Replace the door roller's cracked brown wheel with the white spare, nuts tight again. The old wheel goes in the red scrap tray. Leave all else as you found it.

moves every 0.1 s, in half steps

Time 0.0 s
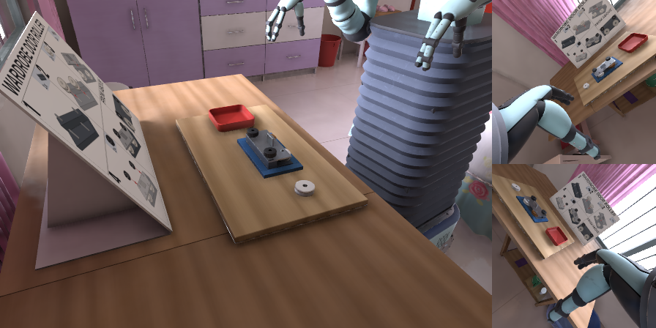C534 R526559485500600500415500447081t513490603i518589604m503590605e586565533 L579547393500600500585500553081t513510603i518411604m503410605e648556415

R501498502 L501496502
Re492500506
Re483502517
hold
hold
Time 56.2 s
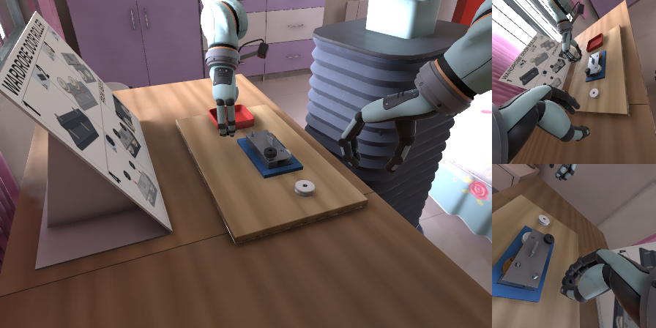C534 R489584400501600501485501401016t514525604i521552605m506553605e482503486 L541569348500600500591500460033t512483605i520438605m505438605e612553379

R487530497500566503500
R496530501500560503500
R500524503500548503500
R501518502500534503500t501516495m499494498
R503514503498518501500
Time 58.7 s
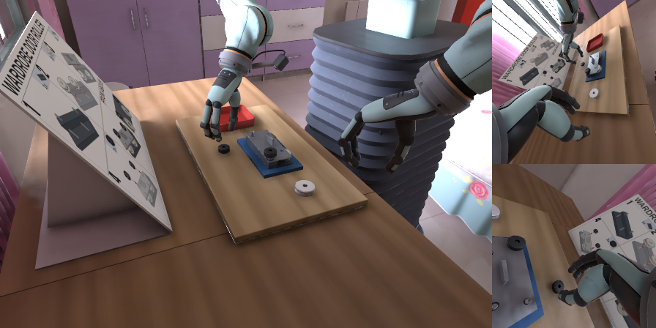C534 R487583400500600500438500422034t512517604i520562605m505562605e484509485 L541569348500600500591500460033t512483605i520438605m505438605e612553379

R505448519m501500500 L489498514500514500500
R509462534502496499500 L477502529500526500500
R512474552502492499500 L463504546500534500500
R516482570500490500500e472478554 L450506562498540501500e450498505
R520486587500486500500 L441506574498546501500e439498511
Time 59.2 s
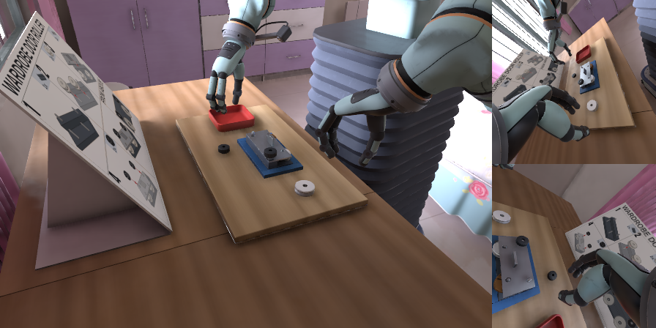C534 R490574411499600500442499419034t512516604i520562605m506562605e478502495 L533571357500600500578500438033t512483605i520438605m505438605e605552379

R523486598502484499500 L438508576500550500500e432492509
R523488600502484499500 L435508576500550500500e428488510
R524490599502484499500 L437508575500550500500e426484514
R524488599502482499500 L443508570500548500500e427482518
R524488596502482499500 L448510563501546502500
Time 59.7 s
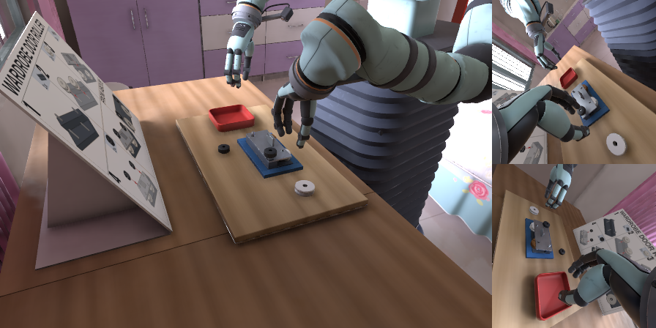C534 R496570437499600499455499411034t512516604i520562605m506562605e472497518 L516574377501600500541500409033t512483605i520438605m505438605e586549382

R523490585502484499500 L462516549501542502500
R519492570502486499500 L475518533498534501500
R515494550502488499500 L488520517498522501500
R511494532503490500500 L498518504500510500500
R505496516 L502510499500504500500
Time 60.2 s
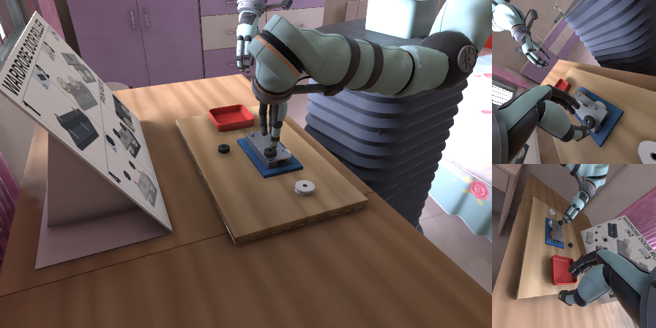C534 R500569454500600500467500406034t512516604i520562605m506562605e473494534 L509580385501600500514500401033t512483605i520438605m505438605e576546386

L502502499
R503498500
L503498500
hold
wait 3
L504496499
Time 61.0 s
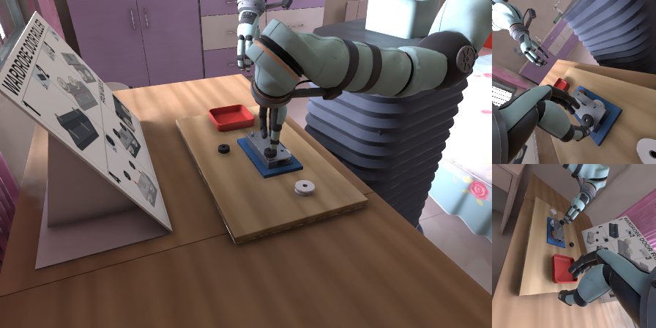C534 R500569454500600500467500406034t512516604i520562605m506562605e473494535 L509581385500600500514500401033t512483605i520438605m505438605e576546386

R502498499
hold
R503498500 L503498500
R503498500
hold
L503502500t500499500i500502500m500501500
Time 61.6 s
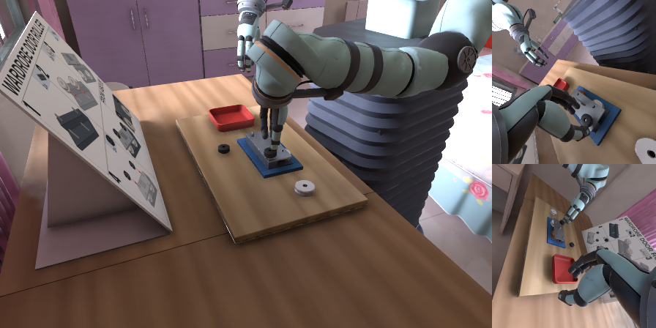C534 R500569454500600500467500406034t512516604i520562605m506562605e473494534 L509581385500600500514500401033t512483605i520438605m505438605e576546386

L504510502
L504516502501500502500i500501500
L504518502t500499500m500501500
L501514502
L501510502
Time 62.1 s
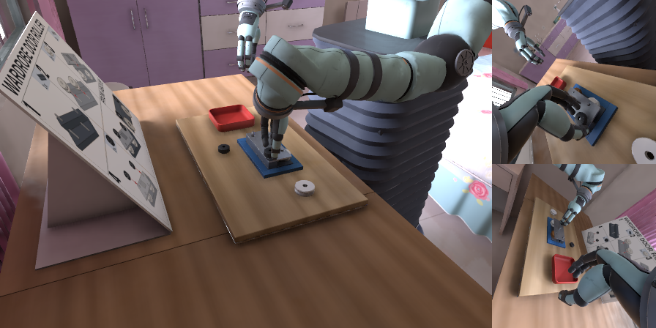C534 R500569454500600500467500406034t512516604i520562605m506562605e473494534 L510586385500600501514501401030t513482605i520439605m505439605e577547388

L503506500
L503502500
hold
hold
Lt500497500i500503500m500503500
L503496500497498500500t500495500i500505500m500505500
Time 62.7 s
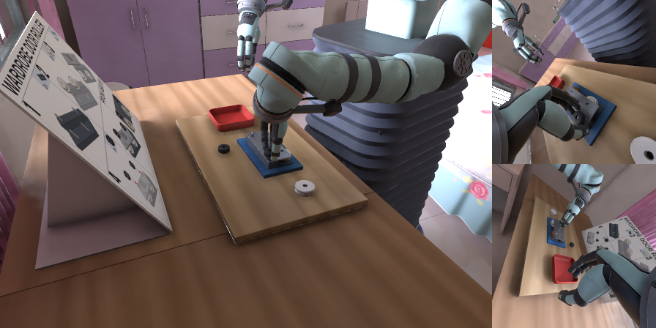C534 R500569454500600500467500406034t512516604i520562605m506562605e473494534 L510587385500600501514501401029t513482605i520440605m505440605e577548388

Lt500495500i500505500m500505500
L503498500500498500500t500495500i500505500m500501500
Lt500495500i500501500
Lt500495500
L502496499500498500500t500499500i500502500m500502500
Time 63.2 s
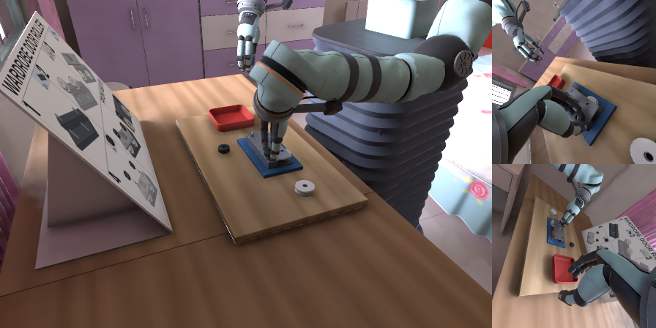C534 R500569454500600500467500406034t512516604i520562605m506562605e473494534 L510587385500600500515500401020t513475605i520444606m505442606e577548388

L503496500500496500500t501492497i499507498m500506498
L503498500500490500500t502484494i498511497m500510496e502506509
L503498500500482500500t502478491i498513496m500512495
L503496500500476500500
L501496502500472500500m500512495
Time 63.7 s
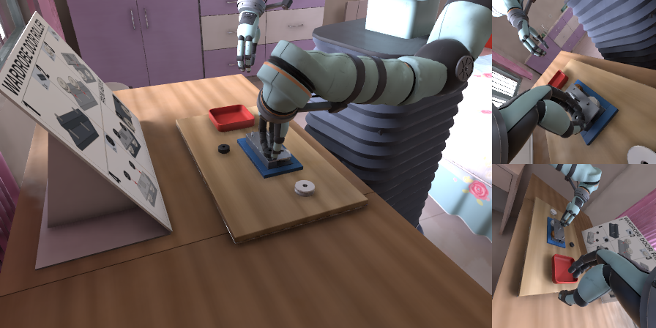C534 R500569454500600500467500406034t512516604i520562605m506562605e473494534 L510587385501600500528500404015t513473604i521447605m505443605e579550390

L500496500500482503500t502483494i498509497m499511496
L502496499500494503500t502481493i498509497m499512496
Lt502484494i498508497m499511496
Lt502482493i498509497m500512495
L500496500500498500500t502481492i498510497m500513495
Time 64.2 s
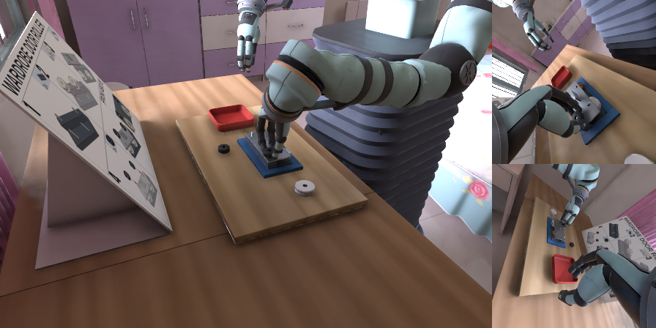C534 R500569454500600500467500406034t512516604i520562605m506562605e473494534 L510587385500600500536500407014t513472604i520447605m505443605e581552391

L500496500500482500500t502480492
L500496500500470500500
L503496500500478500500t501483494i498509497m500512496
Lt501481493i498510497m500513495
L502498499t502480492
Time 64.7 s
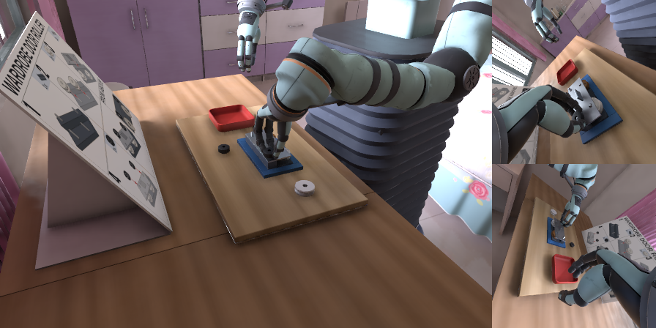C534 R500569454500600500467500406034t512516604i520562605m506562605e473494534 L510587385500600500550500414014t513472604i520448605m505443606e584554392

Li498511496m499514494
L502498499500498500500
L502498499500482500500
L502496499500470500500
L502496499498478501500
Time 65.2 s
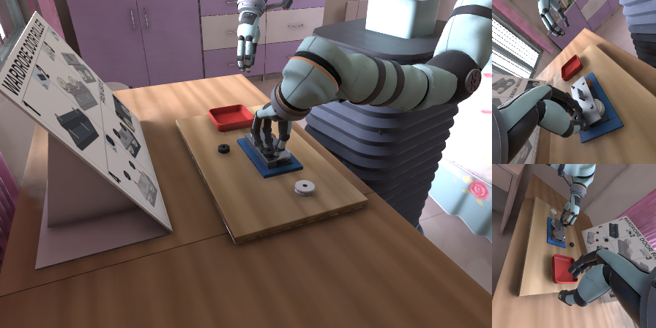C534 R500569454500600500467500406034t512516604i520562605m506562605e473494534 L510587385500600500562500421013t513472604i521448605m504444605e586556393

hold
L502498499500498500500
hold
L500496497500496500500
L500496497500482500500t501482493i498509497m501513495e518502488
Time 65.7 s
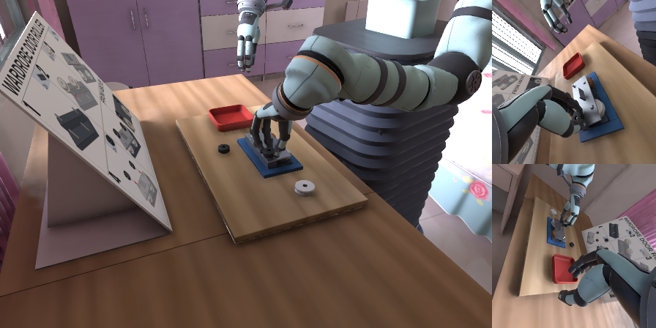C534 R500569454500600500467500406034t512516604i520562605m506562605e473494534 L510587385500600500566500425013t513472604i521448605m504444605e587557394

L502498499500460500500t501483494i498508497m501512495
L503498497500428500500t500484495e545524517
L502498499500402500500t501485495e552530529
L503498497498390501500m499512496e550526529
L503498497498388501500i498508498e538518521
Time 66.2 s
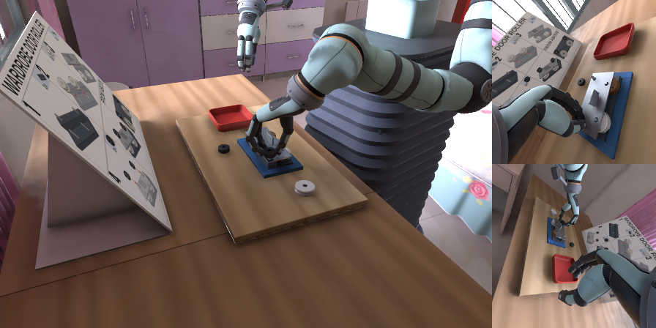C534 R500569454500600500467500406034t512516604i520562605m506562605e473494534 L510587385502600500600498495014t513473604i521448605m506443606e599563398

L500500497500390503500m499511496e518510519
L500500497500390503500t500485495e496502514
L502500496500388500500e475496505
L502500496500396500500e458492503
L502498496498436501500e468494505
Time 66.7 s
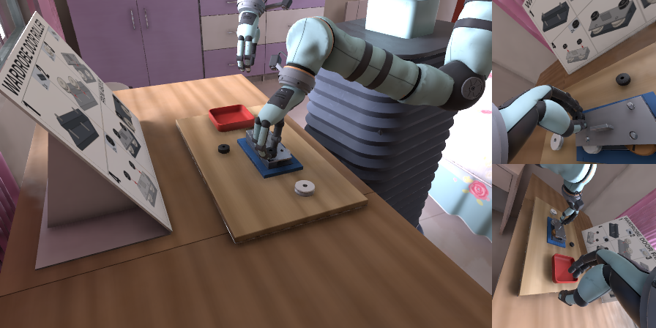C534 R500569454500600500467500406034t512516604i520562605m506562605e473494534 L509587385500600501559499580014t514473604i521448605m506445605e596563402

L505498496497478500500
hold
hold
hold
L503498500500500500500
